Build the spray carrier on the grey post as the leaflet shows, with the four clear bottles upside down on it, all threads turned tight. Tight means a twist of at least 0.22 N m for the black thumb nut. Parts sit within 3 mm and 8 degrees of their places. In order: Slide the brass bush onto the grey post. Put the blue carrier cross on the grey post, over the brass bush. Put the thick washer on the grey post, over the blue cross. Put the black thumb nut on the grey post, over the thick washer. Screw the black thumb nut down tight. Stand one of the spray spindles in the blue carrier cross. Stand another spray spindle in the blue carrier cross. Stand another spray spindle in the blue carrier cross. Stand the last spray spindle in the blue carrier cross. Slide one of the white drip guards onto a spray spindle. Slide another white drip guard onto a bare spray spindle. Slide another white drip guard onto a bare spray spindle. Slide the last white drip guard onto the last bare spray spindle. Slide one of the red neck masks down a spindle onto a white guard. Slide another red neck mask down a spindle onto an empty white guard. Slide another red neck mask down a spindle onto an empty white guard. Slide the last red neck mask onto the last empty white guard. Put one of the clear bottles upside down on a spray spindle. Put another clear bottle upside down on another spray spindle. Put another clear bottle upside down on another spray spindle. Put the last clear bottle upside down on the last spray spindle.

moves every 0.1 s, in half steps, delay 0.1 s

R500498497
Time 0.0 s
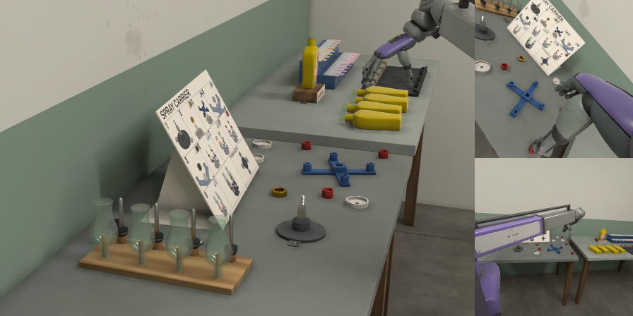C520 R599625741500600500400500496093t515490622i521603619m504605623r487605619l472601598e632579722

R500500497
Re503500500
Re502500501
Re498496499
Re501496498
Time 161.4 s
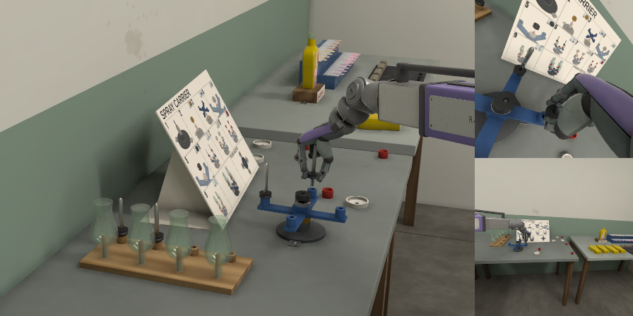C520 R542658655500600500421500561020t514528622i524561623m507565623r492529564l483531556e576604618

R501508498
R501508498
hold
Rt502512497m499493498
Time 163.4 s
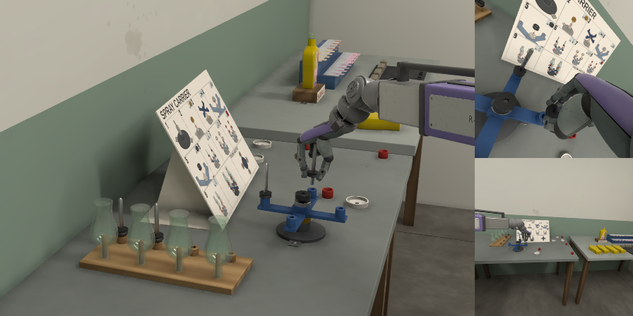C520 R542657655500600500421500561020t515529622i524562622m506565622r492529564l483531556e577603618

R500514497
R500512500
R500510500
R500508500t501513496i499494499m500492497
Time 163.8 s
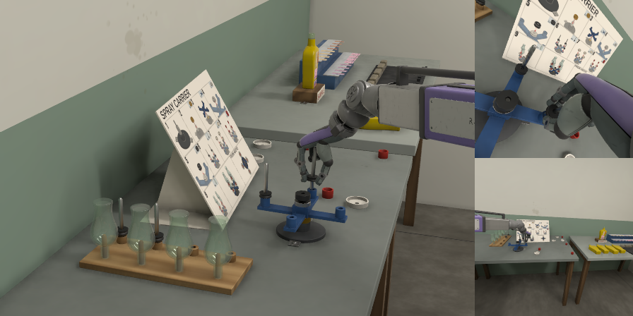C520 R542660655499600500421499561020t515529622i523562622m506565622r492529564l483531556e577605618

Rt501510497i499495499m501493498
Rt500511497i499494499
Rt500513496i499493498m500492497
R501502498t501515496i499492498m500491497
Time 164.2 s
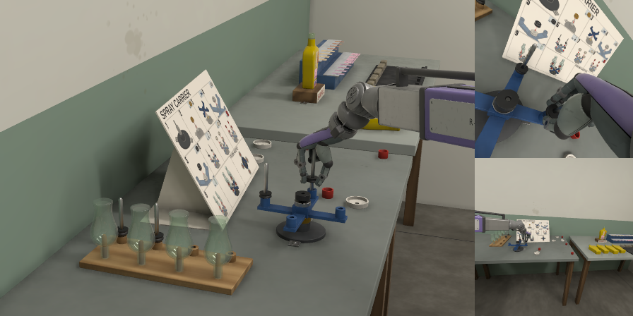C520 R542660655499600500421499561020t515529622i523562623m507565623r492529564l483531556e577606618

Rt501515495
R501498498
R501492498
R501484498
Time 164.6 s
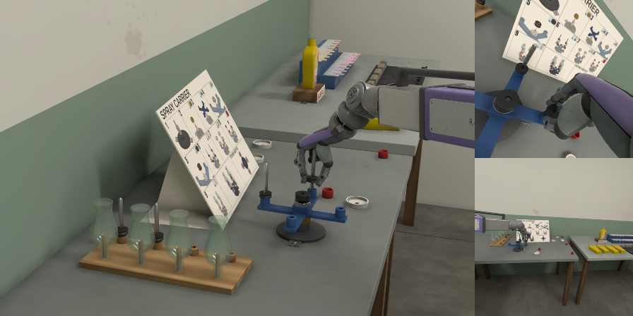C520 R542660655499600500421499561020t515529622i524562623m507565623r492529564l483531556e577606618

R500478500t501511497i499495499m499493497
R500482500
hold
hold
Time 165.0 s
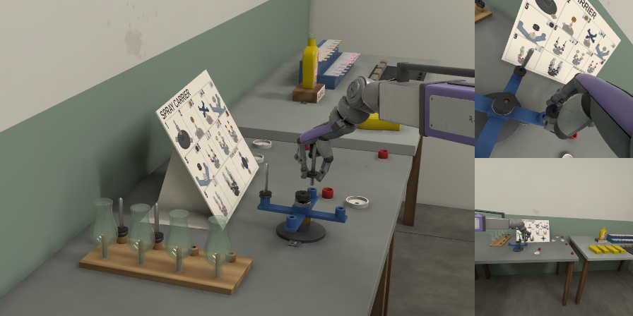C520 R542657655499600500421499561020t515528622i524562623m506565623r492529564l483531556e577603618

hold
R501504498503500500500
R503512500
R503514500501500498500
R502512501
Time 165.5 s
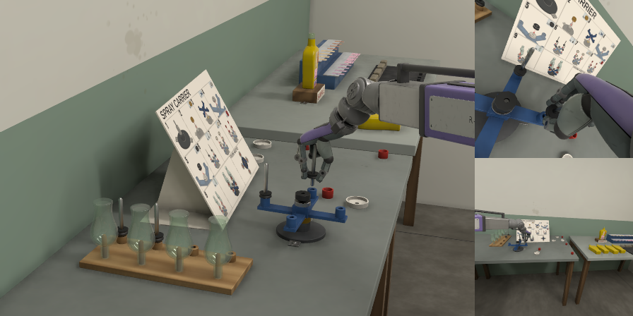C520 R542658655499600501421499561020t515528622i524562623m506565622r492529564l483531556e577604618

R500508500
R500508500
hold
hold
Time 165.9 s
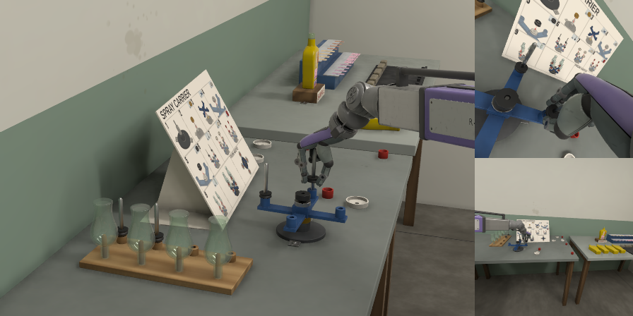C520 R542660655500600501421499561020t515528622i524562623m506565622r492529564l483531556e577606618

hold
R500510497
R498522499t500508498i499496499m500495498r500500499
R498522499t500503500i500499500m500498500l500500501
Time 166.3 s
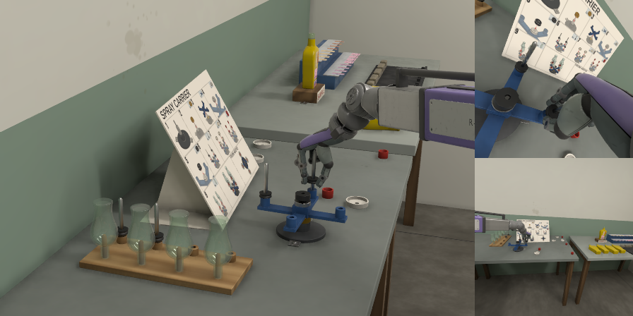C520 R542661655500600501421499561020t515528622i524562623m506565622r492529564l483531556e577607618

R500514500t500499500i500501500m500501500r499500500l499500500
Rr499500500l501500500
R501500498t500499499i500501500r500500499l501500500
Ri500501500m500501499r501500500l501500500
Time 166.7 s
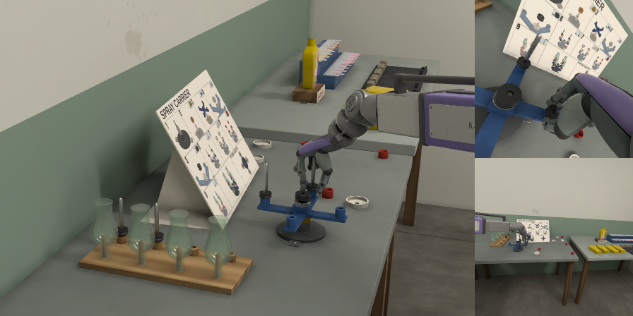C520 R542665655500600501421499561023t515526622i524563623m506567623r491529564l483531556e576610618

Rt500497500i500503500m500503500
Rt500494500i500508500m500508500r500500503l500500502
R500496500i500510500r500499505l500500508
R500486500t501497500m500504500r499502509l500499508
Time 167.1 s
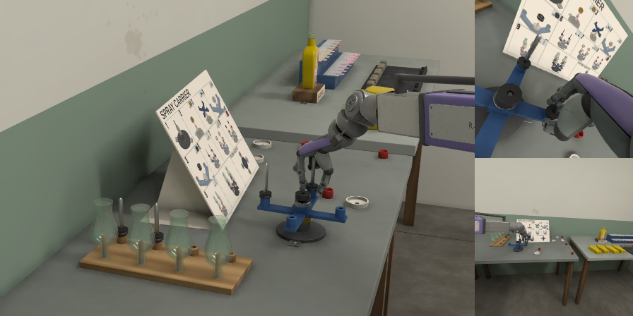C520 R542664655500600501421499561029t514524622i524566623m506570622r492529565l483531556e576609618

R501474498r499502507l500500506
R501456498r499501504l500500506
R501438498r500501503
R500416500r500501503l500500504
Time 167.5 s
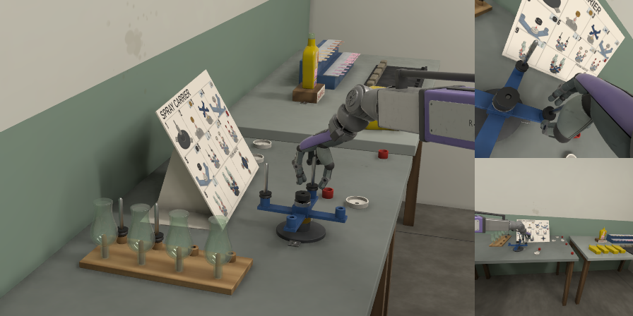C520 R542660655500600501421499561038t515521622i524574623m506574622r491530574l483531564e577606618

R495406494r500501503
R476408485l500501502
R453422473l500501502
R426454458
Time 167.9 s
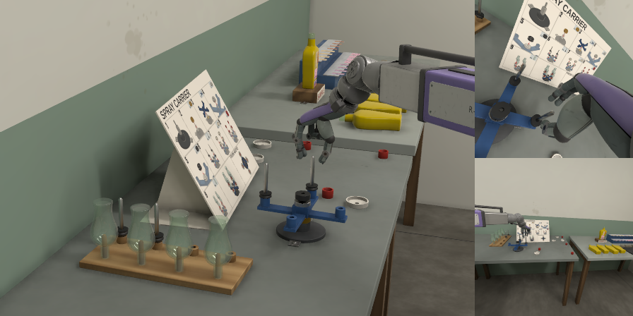C520 R541644654500600501421499561038t515521622i524574623m506574622r491531577l482531568e575592617

R407482447l500501502
R397500442
R397502442
R397504442
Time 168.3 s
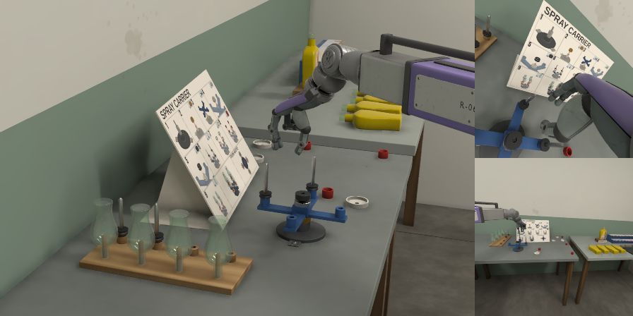C520 R525638645500600501421500561038t515521622i524574623m506574622r491531578l482532570e562587609

R397504442
R397504442
R398504443
R397504442
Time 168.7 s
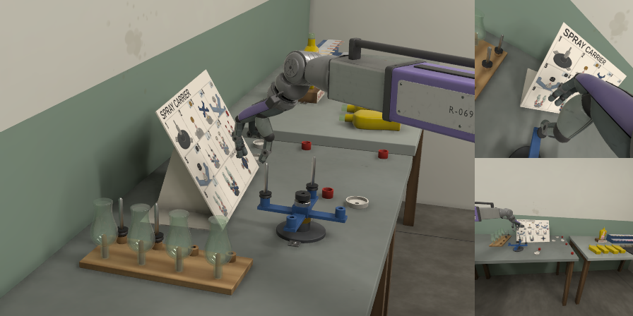C520 R505639633500600501421500561038t515521622i524574623m506574622r491531578l482532570e545588600

R398504443
R398504443499502502500
R398504443
R398508443
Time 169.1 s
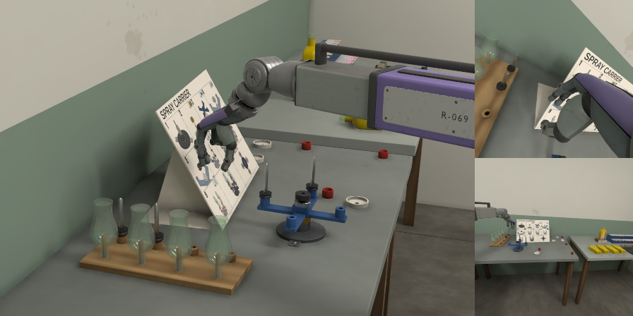C520 R485640622500600501421500561038t515521622i524574623m506574622r491531578l482532570e528589591

R400514444
R409524448
R423536456
R450546471
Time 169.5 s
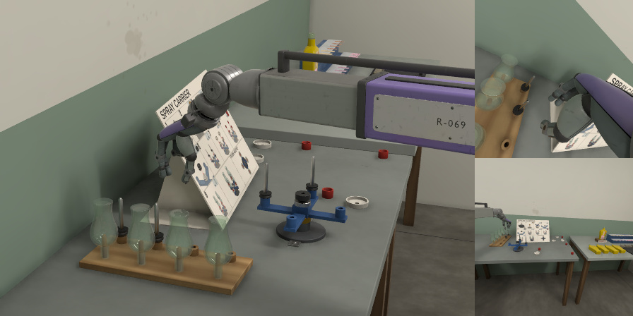C520 R466643611500600500421500562038t515521622i524574623m506574622r491531578l482532570e511592583

R470546483
R490528493
hold
R503500500
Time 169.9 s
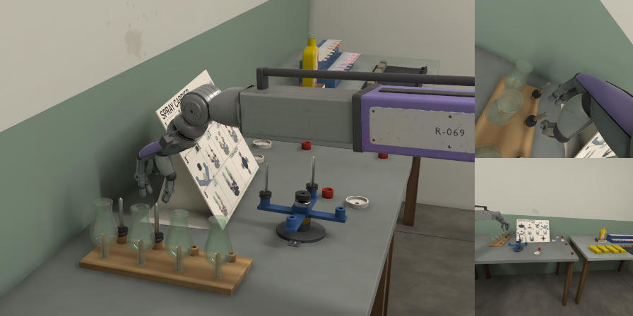C520 R458651607500600500421500562038t515521622i524574623m506574622r491531578l482532570e504599579

hold
hold
hold
hold
R503496502
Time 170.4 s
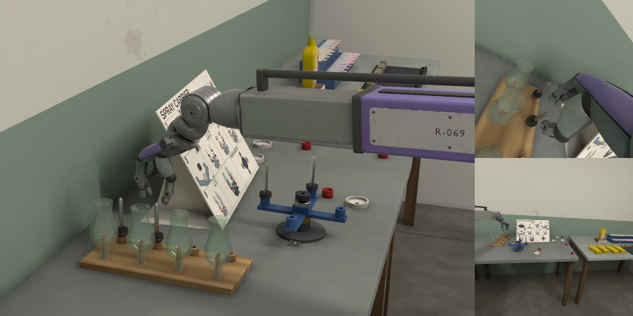C520 R458652607500600500421500562038t515521622i524574623m506574622r491531578l482532570e504599579

hold
hold
R503498500
hold
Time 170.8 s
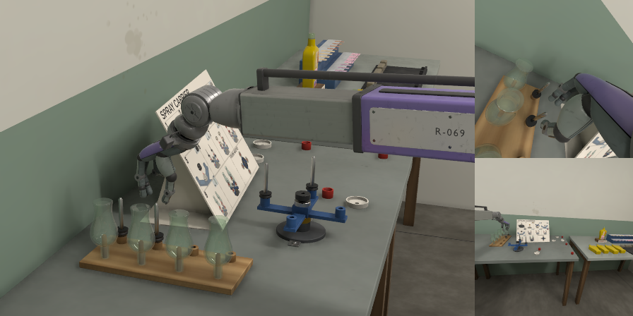C520 R458651607500600500421500562038t515521622i524574623m506574622r491531578l482532570e504599580

hold
R501530498
R500564500
R500582500
R502578501
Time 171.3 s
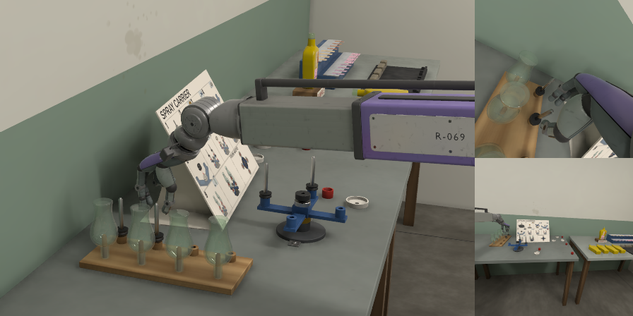C520 R458659607500600500421500561038t515521622i524574623m506574622r491531578l482532570e504603579

R503566500
R503558500t500502500i500497500m500499500
R503540500t500505500i500494500m500496500
R502522501
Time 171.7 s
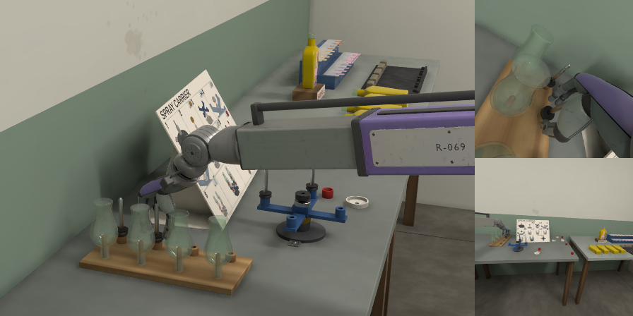C520 R458673607500600500421500562035t515523622i524571623m506573622r491531578l482532570e504617580

Rt500505500i500494500m500496500
Rt500504500i500494500m500496500
R501498498t500501500i500494500m500496501
Rt499499500i500494499m500496500
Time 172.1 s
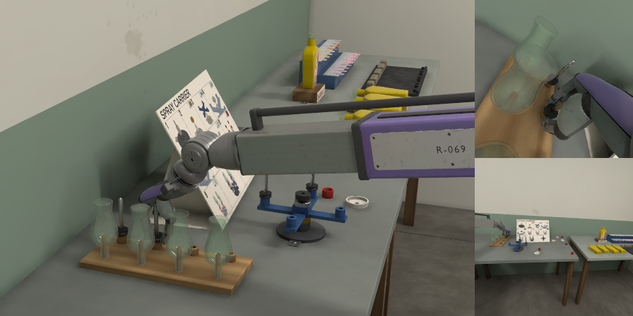C520 R458674607500600500421500562026t515526622i524565623m506568622r491531578l482532570e504618580

Ri499499500m500496500
Rm500495500
Rm500495500
Rt500502500i500499500m501500500
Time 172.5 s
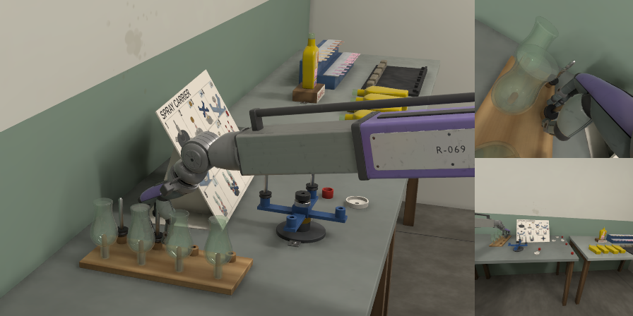C520 R458674607500600500421500562025t515524622i523564623m506564623r491531578l482532570e504618580

Rt501508498i500496499m500499499r500500499l501500500
Rt501513497i500494499m500496498r500499496l501500497
Rt501513497i499494499l502499496
Rt501511497m500494498r500499496
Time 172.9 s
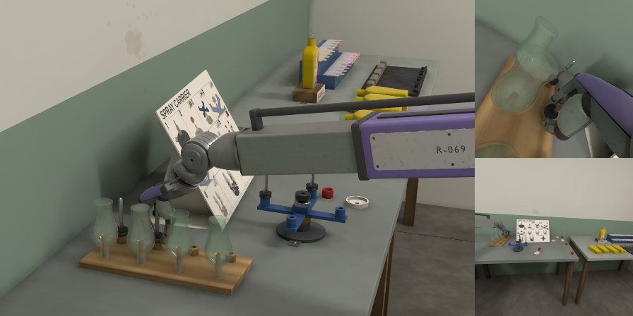C520 R458674607500600500421500562022t515527622i524563623m506564623r491531577l482532568e504618580

Ri499493498r500499496l502499496
R503492500r500499496l501499496
R503482500t501511497r500499496
R504464501i499494499r500499496l501499496
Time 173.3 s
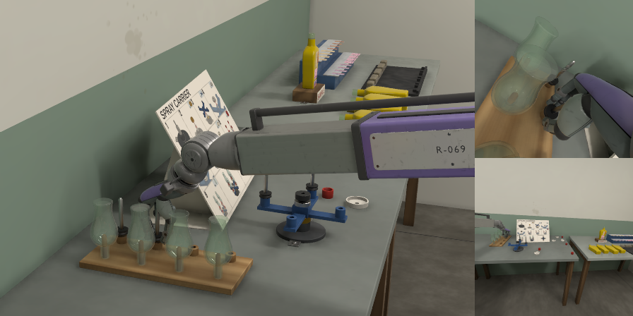C520 R458674607500600500421500562021t515527622i524562623m507564623r492530573l484530563e504618580

R507448500500498500500r500499496l501500497
R528442503500496500500
R558448505500492500500r500499496l500501498
R590460509500488500500t502513496m499493497r500499496
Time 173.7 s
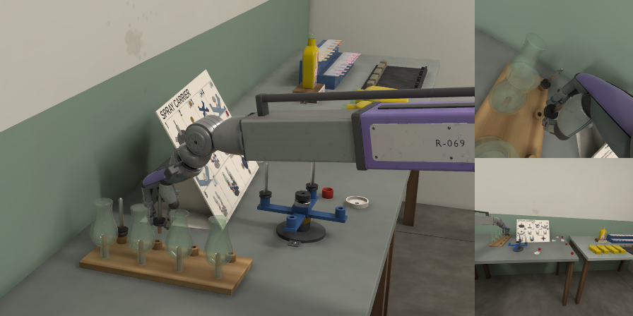C520 R463664608500600500420500559021t515527622i524562623m507563623r492528569l484530559e509609580

R608472512500484500500t502515496i499493498r500500496l500501499
R617480514500482500500t502516495i498492498m499492497r500500497l500501499
R619486513498482499500r500500497
R622486513498484499500r500500497
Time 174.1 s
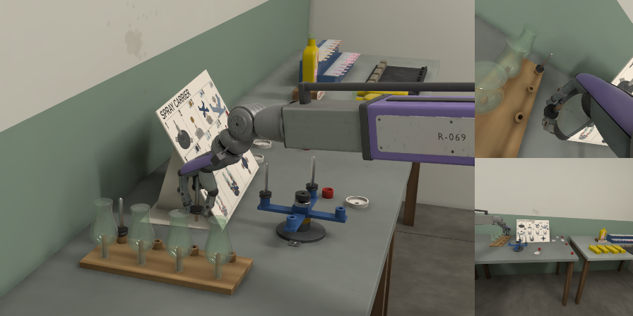C520 R481660610499600501414499551021t515527622i524562623m506563623r492528566l483531557e524606583

R622486513500484500500
R621486514500484500500
R619486513501482498500
R612486513500484497500
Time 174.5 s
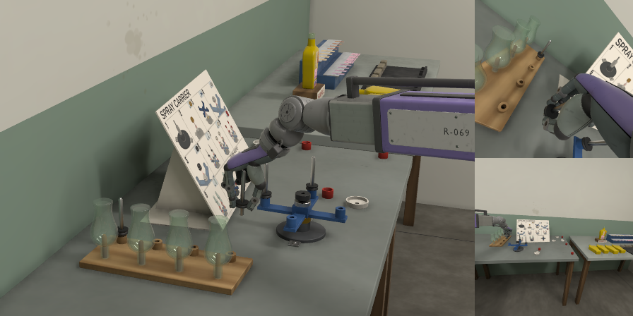C520 R505657613499600500409499542021t515527622i523563623m506563623r492528565l483531557e546604586

R603486511498486499500
R589488511498488499500
R571492508500488500500
R548496505501492498500
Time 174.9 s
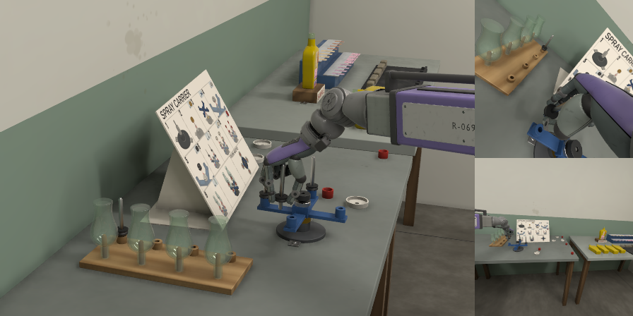C520 R525655615499600500405499532021t515527622i523563623m506563623r492528565l483531557e567601590

R525498503t500510497i499494499m500495498r500501498
hold
hold
Rt500511497
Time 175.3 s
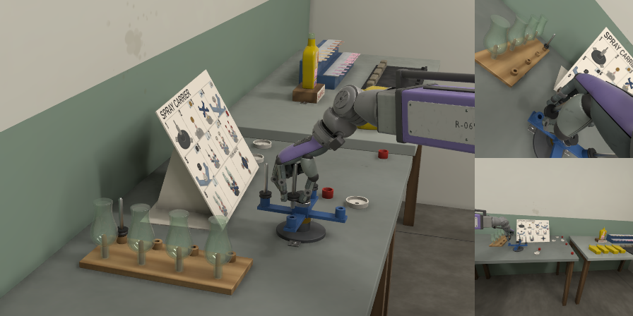C520 R528655616500600501405499530021t515527622i523562623m506563623r492529564l483531557e570601590

hold
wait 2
R501500498
R500500497
hold
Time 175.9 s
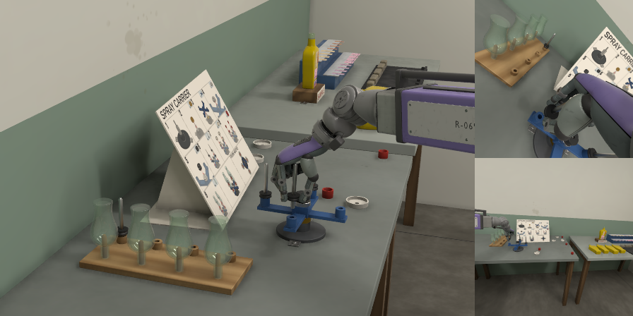C520 R528655616500600501405500531021t514527622i523562623m506563623r492529564l483531557e569601590

hold
hold
R500514500498500499500
R498528499
R498530499
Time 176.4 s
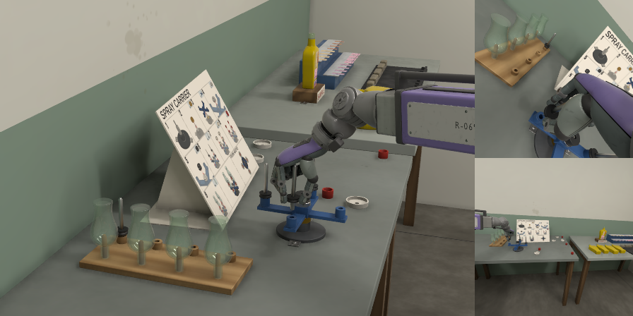C520 R528657616500600500405500531021t514527622i523562623m506563623r492529564l483531557e569601590

R498518499
R500510500
R501506498
R501504498
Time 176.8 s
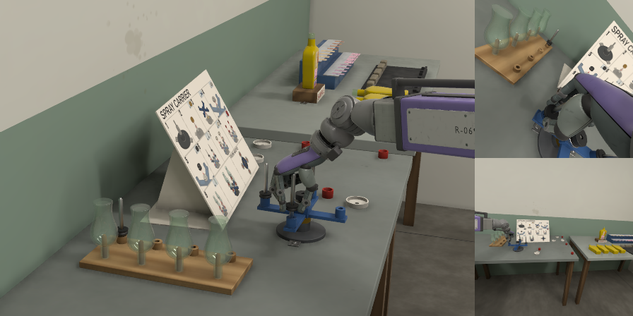C520 R527660616500600500405500531021t514527622i523562623m506563623r492529564l483531557e569605590

hold
hold
hold
R502510501
R503522500t501508498i500496499m500496498
